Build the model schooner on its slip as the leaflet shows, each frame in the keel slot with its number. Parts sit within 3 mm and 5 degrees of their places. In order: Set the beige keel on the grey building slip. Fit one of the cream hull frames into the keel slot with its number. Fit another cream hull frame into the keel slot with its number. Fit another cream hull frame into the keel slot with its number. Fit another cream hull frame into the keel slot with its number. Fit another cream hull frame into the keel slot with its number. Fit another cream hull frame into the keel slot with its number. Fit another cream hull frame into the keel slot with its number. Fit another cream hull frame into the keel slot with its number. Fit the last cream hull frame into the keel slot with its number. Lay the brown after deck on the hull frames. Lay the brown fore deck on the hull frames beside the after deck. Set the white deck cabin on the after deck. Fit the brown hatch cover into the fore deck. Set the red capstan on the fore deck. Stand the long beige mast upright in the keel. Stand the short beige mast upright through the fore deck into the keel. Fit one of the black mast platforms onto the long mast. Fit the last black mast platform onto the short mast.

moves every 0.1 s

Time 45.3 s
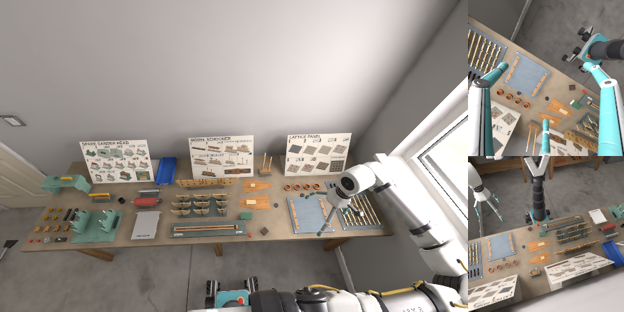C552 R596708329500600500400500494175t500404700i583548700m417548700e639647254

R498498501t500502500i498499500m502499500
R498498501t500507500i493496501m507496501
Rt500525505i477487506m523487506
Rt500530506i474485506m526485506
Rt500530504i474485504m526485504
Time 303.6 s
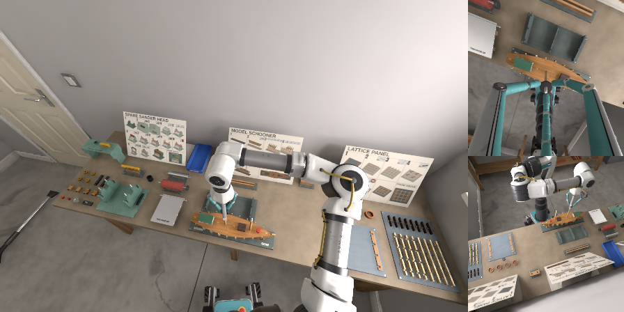C552 R486692327499600500592501462028t500479699i517511699m482511699e575620316

Rt500494500i506503500m495503500
Rt500495500i505502500m496502500
Ri503501500m498501500
hold
hold
R501496499
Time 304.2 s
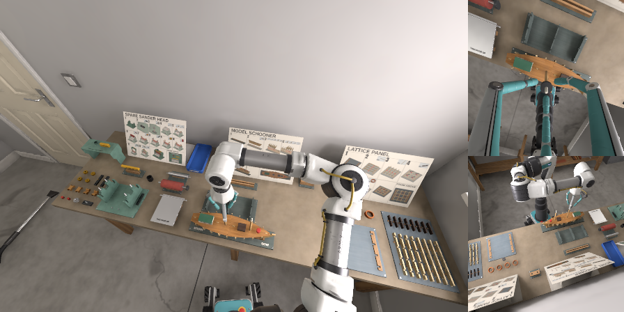C552 R486692327499600500592501462041t500473699i523514699m477514699e575620316

R508481499500502499500i499499500m501499500
R518468500500504499500t500504499i494496498m506496498
R536475501500509500500t500501500i498499500m501499500e535493482
R552495503500512500500t500501500i498499500m501499500
R562512504500514500500t500504499i494497499m506497499
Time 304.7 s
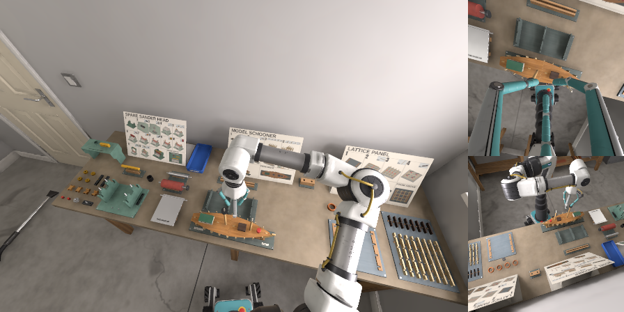C552 R500685328500600500588501453034t500475699i520511699m480512699e585618312

R566520504500515500500t500499500i500500501m500500501
R565522504500516500500t500503500i496498499m504498499
R565522504500516499500t500499501i503502501m497502501e555521468
R565522504500515499500
R565522504500515499500
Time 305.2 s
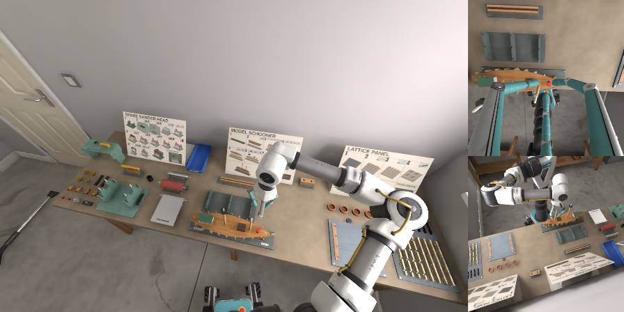C552 R527695331499600501575501434032t500477699i519511699m481511699e608627300

R565522503500515499500
R565522504500516499500
R565522504500516499500
R565522504500515499500e536525456
R565523504500515499500
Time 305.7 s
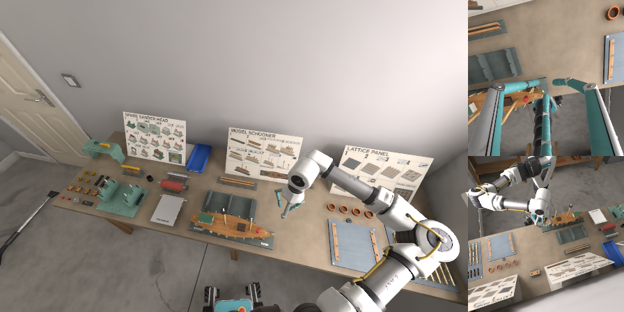C552 R555705333499600500558501419033t500476699i520511699m480512699e625639283

R565522504500515500500
R565522504500516500500
R566522504500516499500
R566522504500516499500
R565522504500515499500
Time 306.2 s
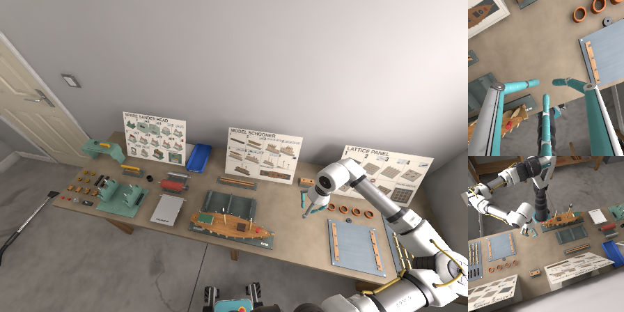C552 R583715335499600500538500408033t500476699i520511699m480512699e635649266

R565522504500515499500
R565522504500515499500
R566521504501516499500
R566522504501516499500
R566521504501515499500
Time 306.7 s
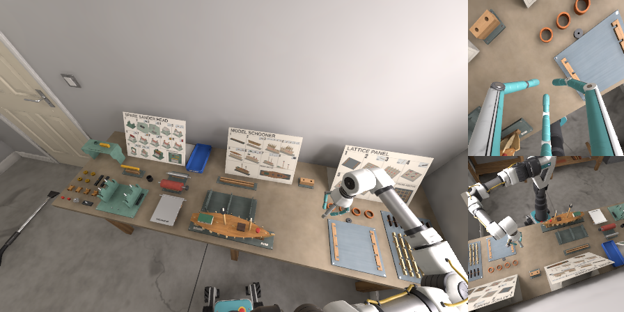C552 R611725338499600500516500401033t500476699i520511699m480512699e639656254

R565522504500515499500
R565522505500515499500
R566522504500516499500
R565522504501516499500
R562524504501516499500
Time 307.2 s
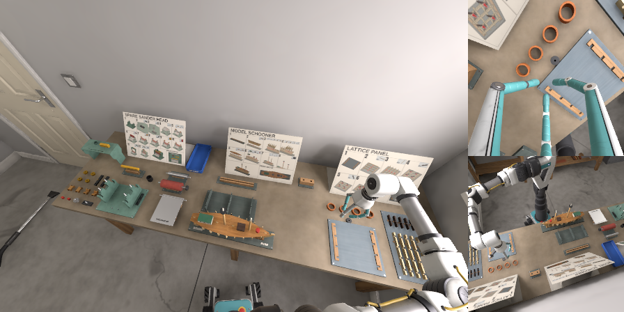C552 R639735340499600500494500400033t500476699i520511699m480512699e640658251

R550531503501515499500
R535536501500514499500
R518528500
R507514499501505499500
R501503499
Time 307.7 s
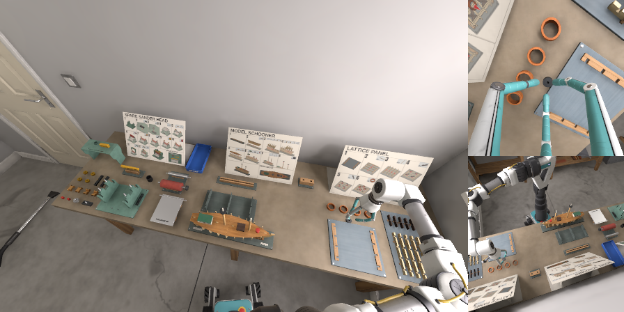C552 R650746341499600500479500402033t500476699i520511699m480512699e639659253

hold
R499499499
hold
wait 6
R498497499
hold
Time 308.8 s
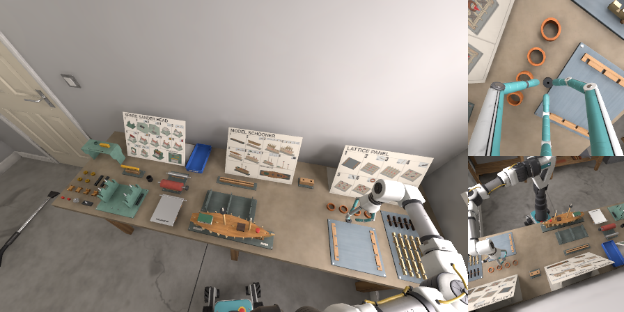C552 R650746341500600501479501402033t500476699i520511699m480512699e639659252

hold
hold
R498507498500502500500
R498515498500505500500
R498521498
R499520499500503500500
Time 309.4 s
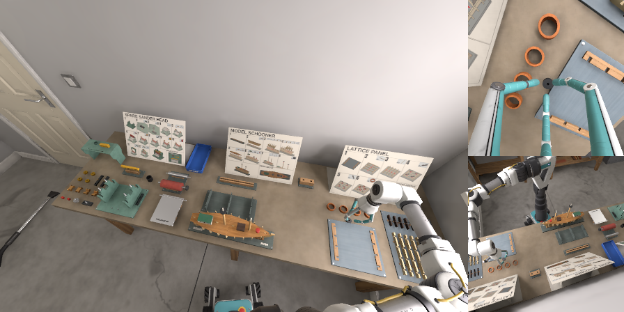C552 R650750341500600500475500403033t500476699i520511699m480512699e639660253

R499516498
R499511499
hold
R499502499
R499500498i501501500
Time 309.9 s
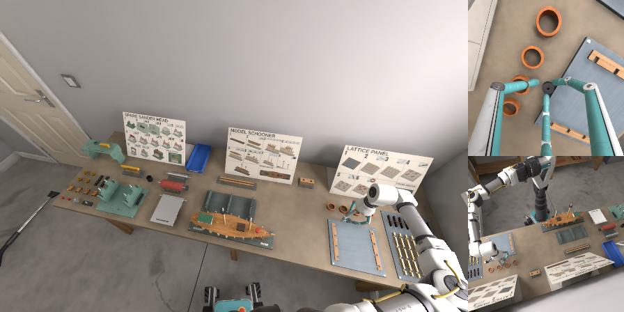C552 R650755341500600500474500403033t500476699i520511699m480512699e639660254

hold
Ri501502500
hold
Rt500504500i497499500m503498500
hold
Rt500500501i499501500m501499500
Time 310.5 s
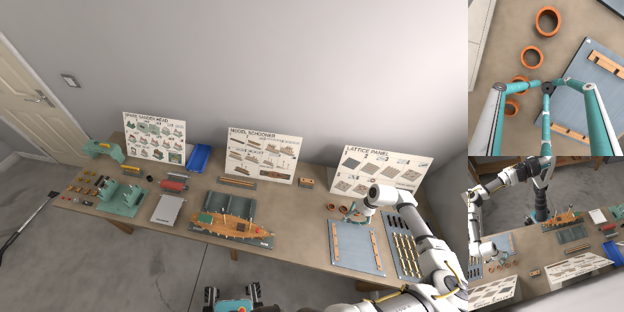C552 R650756341500600500474500403028t500480699i518510699m482510700e639660254

Rt500502499i495498498m506497498
Rt500503499i494497498m507496498
Rt500505498i493496498m508496498
hold
Rt500504499m504498499
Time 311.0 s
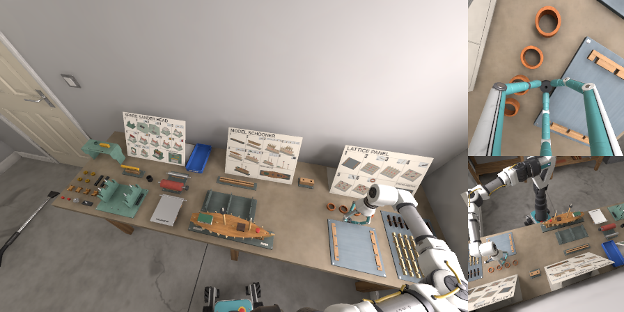C552 R650756341500600500474500403023t500482698i516508698m485508699e639660254

hold
hold
R501498500
R503498502
R505498503
R505498503
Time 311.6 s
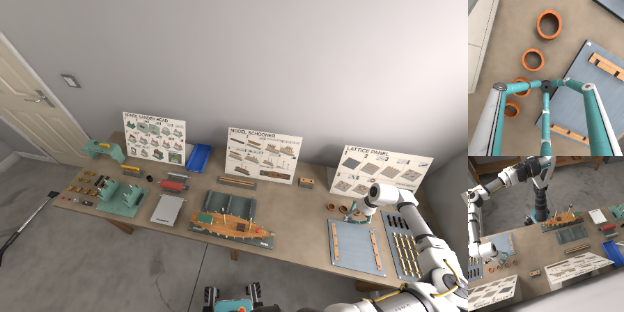C552 R652755342500600500474500403022t500482698i516508698m485508699e638660255

R504498502
hold
Rt500502500i496498500m503498499
Rt500501500i497499500
hold
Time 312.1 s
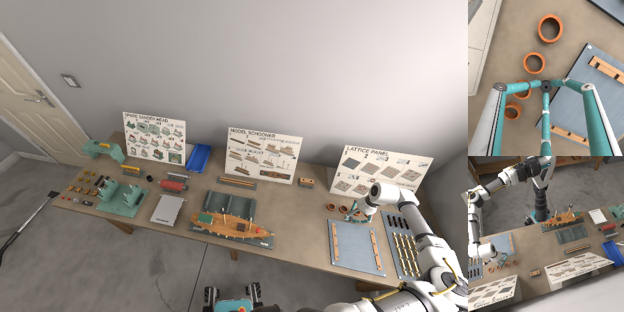C552 R653755343500600500474500403023t500481699i516508699m485508699e638660256

Ri497498499
Rt500501500i498499500m501499500
Rt500501500i499500500m500501500
Rt500499500i501500500m499501500
Rt500498500i501501500m499501500
Rt500497500i502501500m498501500
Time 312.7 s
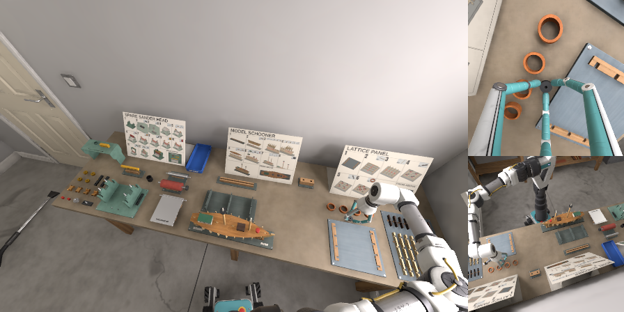C552 R653755343500600500474500403026t500480699i517509699m483509699e638660256

Rt500497500i502501500m498501500
Ri503502500m497502500
Rm497502500
R498499498t500499500
R498499497i501501500
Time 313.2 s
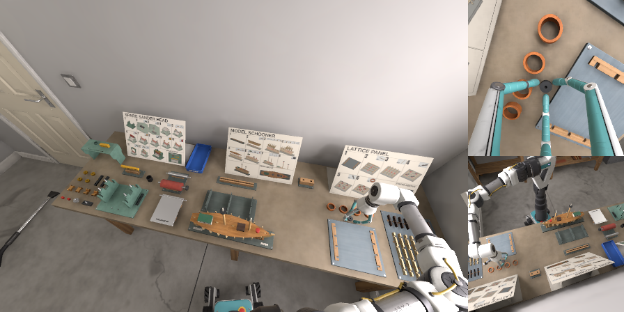C552 R652755343500600500474500403034t500476699i521511700m479511699e638660256

R498499496
R498498495m500501500
hold
R498498497
hold
hold
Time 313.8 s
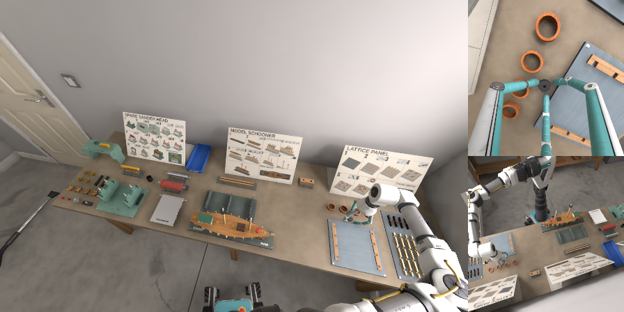C552 R652756341500600500474500403035t500476699i521512699m479512699e639661255

hold
hold
hold
hold
R500499500
R501500502
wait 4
Rt500504500i496496500m504497500
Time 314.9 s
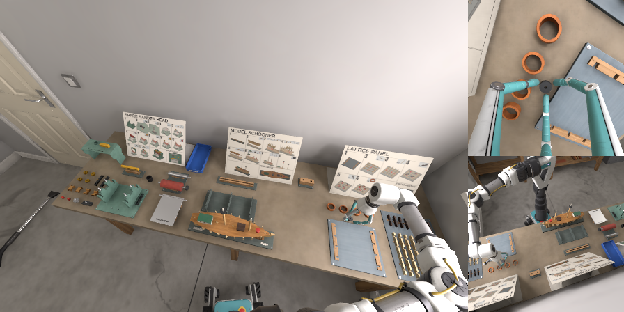C552 R653756342500600500474500403035t500476699i520513699m479512699e638661256

Rt500509500i492494500m508495500
Rt500503499i495496499m504497499
Rt500507498i490494497m510494497
Rt500510497i486492495m513493495
Ri488493496
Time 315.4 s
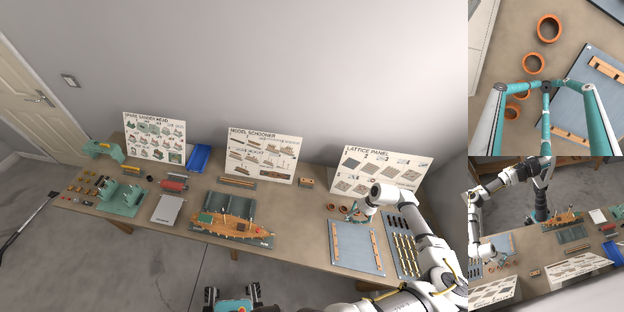C552 R653756342500600500474500403022t500483698i516509699m485508699e638661256

Ri487492496
Rt500508498
hold
hold
R499493499
R499487499
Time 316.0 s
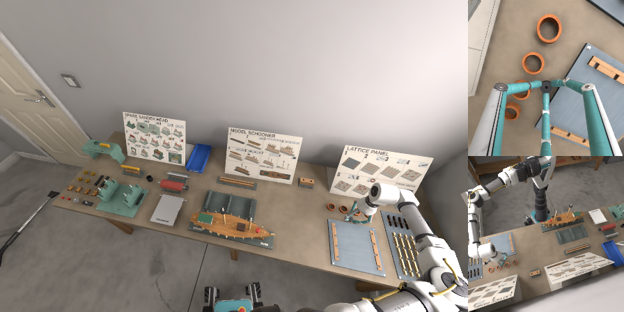C552 R653756342500600500474500403021t500483698i515509699m485508698e638661256

R499481499
R498480499
R498485499
hold
hold
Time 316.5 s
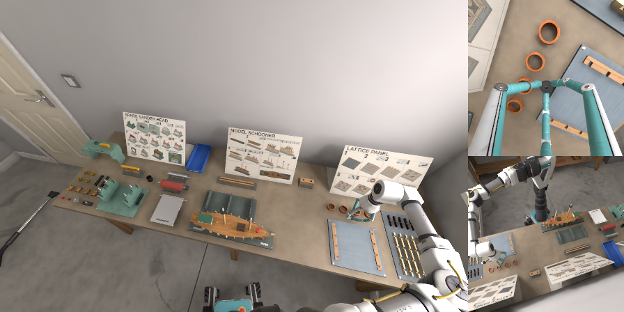C552 R653750342500600500474500403021t500483698i515509699m485508698e639660254

hold
R484484497500496500500
R469470494500492500500
R453462492500487500500
R444463490500484499500
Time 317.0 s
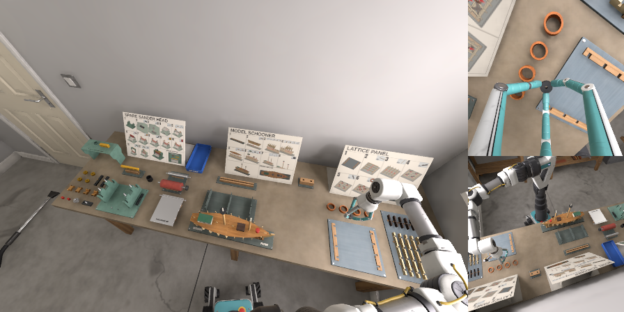C552 R645743341500600501481501402021t500483698i515509699m485508698e639659251

R439467490500483500500
R438468490500482500500
R437468489499482500500
R437468489499482500500
R437468490499482500500
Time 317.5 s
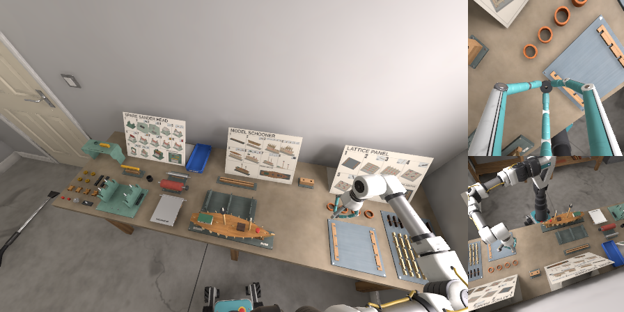C552 R619729337501600501507501400021t500483698i515509699m485508698e640658250

R438468490499482501500
R438468490499482501500i487492495m512495496
R438469489500482501500
R437469489500482500500
R437469489500482500500
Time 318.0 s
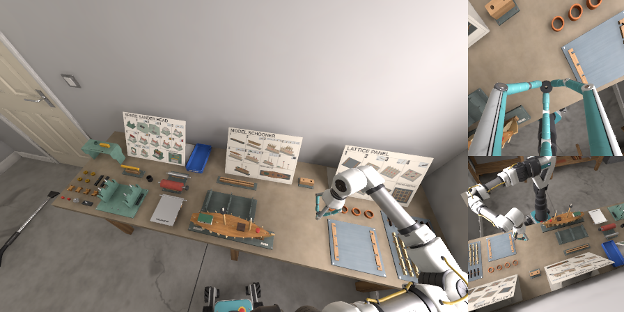C552 R593717333500600501533501406021t500483698i515509699m485508698e638656257

R437468490499482500500
R438468490499482501500
R438468490499482501500
R438469489500482501500
R437469489500482500500e480467533
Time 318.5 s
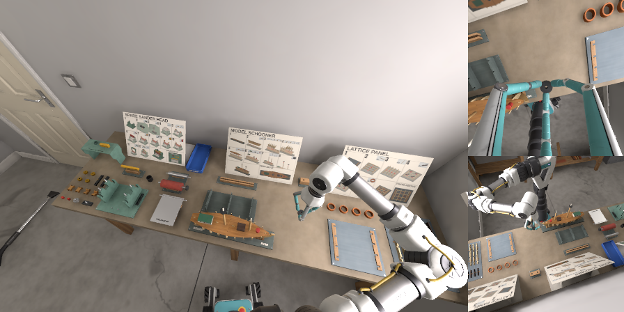C552 R568704329500600501557501418021t500483698i515509699m485508698e633651273

R438468489500482500500e477462533
R438468489500483500500
R438469489499483500500
R438469489499482500500
R438468489499482500500
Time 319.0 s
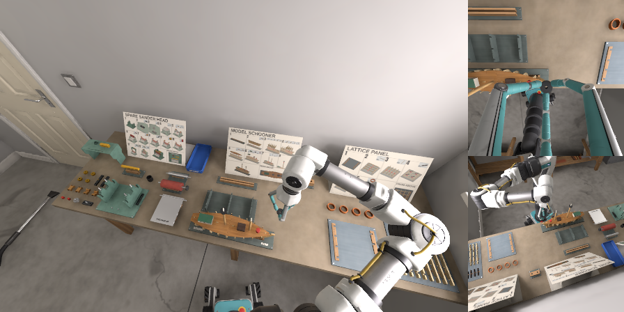C552 R542691325501600500576500435021t500483698i515509699m485508698e620636290

R438468489500482501500e460474534
R439471490500482501500e459475531
R445482491500482501500
R455493492500483501500
R471500494500488501500
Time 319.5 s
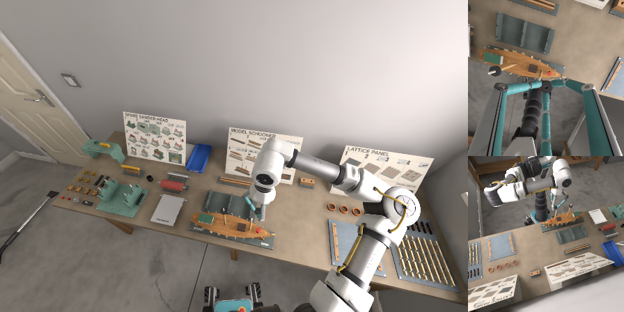C552 R519681322500600500590500457021t500483698i515509699m485508698e603626303

hold
hold
hold
hold
hold
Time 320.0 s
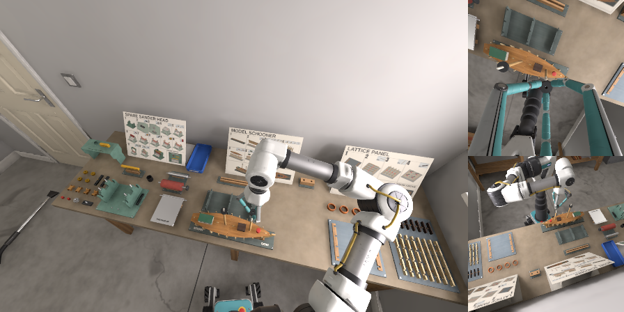C552 R515682321499600500593501462021t500483698i515509699m485508698e601626305

hold
Rm511495497
R499500499
hold
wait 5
R499509498
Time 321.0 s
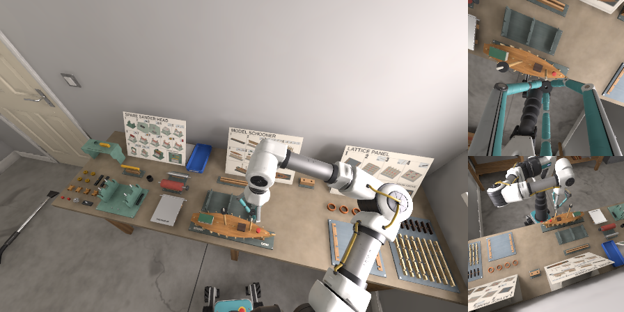C552 R515682321499600500592501462021t500483698i515509699m485508699e601626305

R498520497
R498527497
R498527498
R499523498
R499517498
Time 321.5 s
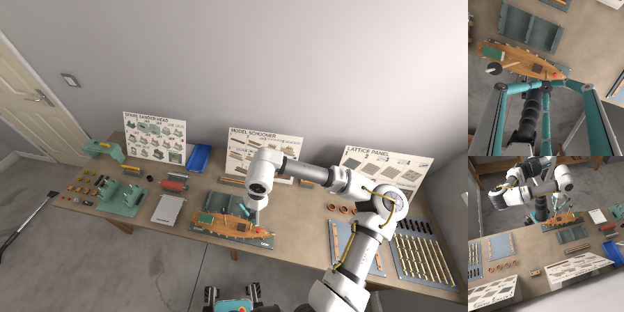C552 R515692320500600500593500462021t500483698i515509699m485508699e602631306

R499512499500500500500
R499508499e503502498
hold
hold
hold
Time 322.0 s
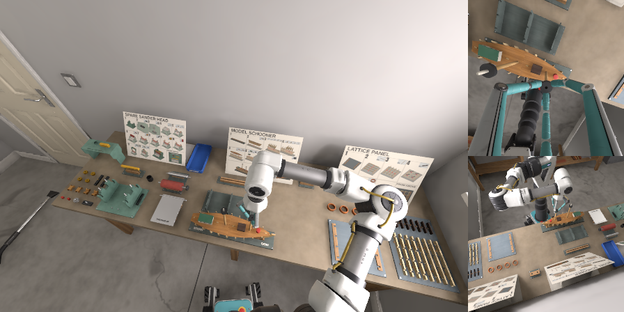C552 R515695320500600500593500462021t500483698i515509699m485508699e602632306

hold
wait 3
R499504500499500500500
R499508500
R499513499
R498515497501500500500
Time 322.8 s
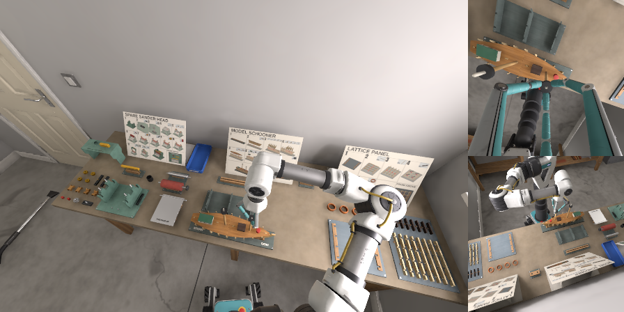C552 R515698321500600499592500462021t500483698i515509699m485508699e602633307

R498513496
R499510497
hold
Ri486492495m511494496
hold
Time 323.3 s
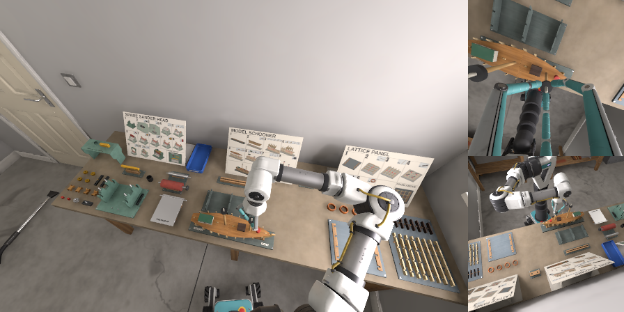C552 R515702320500600500592500462021t500483698i515509699m485508699e602635307

hold
Rt500504499i493496497m506497498
R499498499t500501500i500499500m500501500
Rt500499500i501500500m499501500
Rt500498500i501501500m499501500
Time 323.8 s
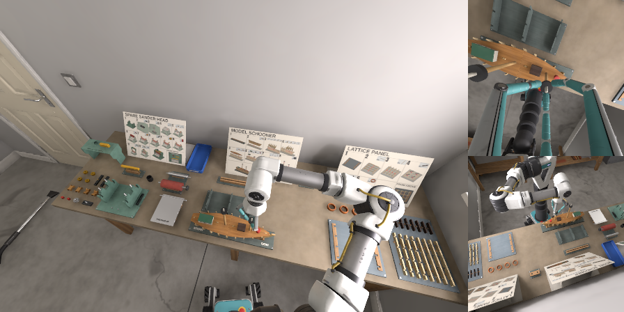C552 R515702320500600500592500462024t500482699i517510699m484509699e603635307

Rt500498500i501501500m498501500
Rt500497500i502501500m498501500
Rt500494500i506503500m494503500
Rt500494500
Rm496502500
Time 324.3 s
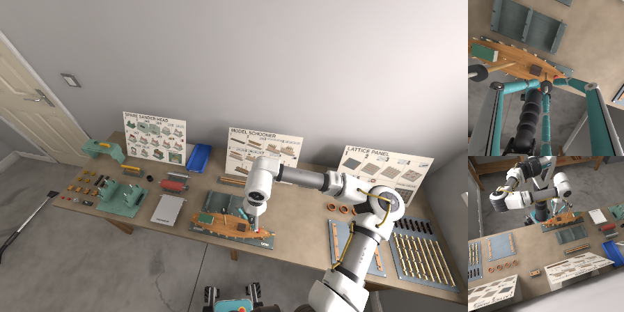C552 R515702320500600500592500462037t500475699i522513699m478512699e603635307

hold
R499488498t500494500i505503500m495503500
R499468498t500489500i510505500m490506500
R498452503t500487500i512507500m488507500
R498445511
